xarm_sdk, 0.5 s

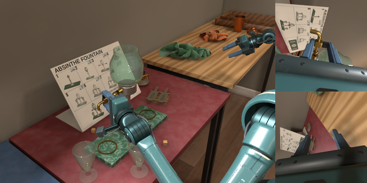R 573 -319 193, 75 38 -54, -15 -69 -70, 62. L 504 480 240, 100 -9 0, 0 0 100, 37. Base. Camera -163 837 709, 69 -51 -51, -60 -80 -1
right.set_servo_cartesian([573.1, -318.8, 192.5, -127.4, -27.5, -43.7])
right.set_gripper_position(477)
left.set_servo_cartesian([503.8, 480.3, 239.8, 89.7, 0.0, 84.8])
left.set_gripper_position(284)
base.move(0.0, 0.0, 0.0)

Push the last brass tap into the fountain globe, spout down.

right.set_servo_cartesian([573.2, -318.9, 192.5, -127.4, -27.5, -43.7])
left.set_servo_cartesian([506.9, 469.4, 240.5, 89.5, -0.3, 84.7])
left.set_gripper_position(2)
base.move(0.0, 0.1, 0.0)
